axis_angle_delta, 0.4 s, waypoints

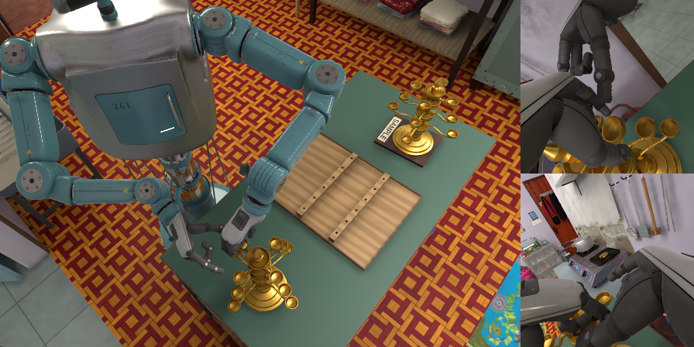R 521 172 1109, 25 87 -42, 96 -28 0, 59, tips 15 -4 124, 15 97 125, 6 43 74. L 493 214 1064, 3 3 -100, -60 80 0, 31, tips 15 -15 124, 15 -78 125, 6 -44 75. Base. Camera 865 263 1939, -54 3 -84, 15 99 -7

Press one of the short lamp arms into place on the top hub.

right position: 0.0 0.0 0.0; rotation: 0.00 0.43 0.90 0.1; gripper: 5.9; thumb: 0.0 0.0 0.0; index: -0.1 0.0 0.0; middle: 0.0 0.1 -0.1
left position: 0.7 -0.7 -0.1; rotation: 0.00 0.00 1.00 10.2; gripper: 3.1; thumb: 0.0 0.0 0.0; index: 0.0 0.0 0.0; middle: 0.1 0.0 0.0
